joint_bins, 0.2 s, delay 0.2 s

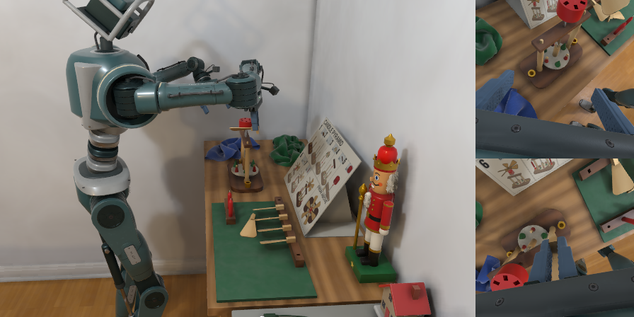R joints 95 29 -92 92 88 -91 100, 504 -119 260, 10 -8 -99, -60 -80 0, 10. L joints 44 51 -36 111 88 -75 -28, 467 153 258, 21 -64 -74, -95 -32 0, 110. Torso joints 485. Base. Camera -176 -1421 773, 39 83 -40, 91 -42 1

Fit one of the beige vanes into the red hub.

131 103 132 110 131 120 149 0 128 128 128 128 128 128 128 255 128 128 128 128
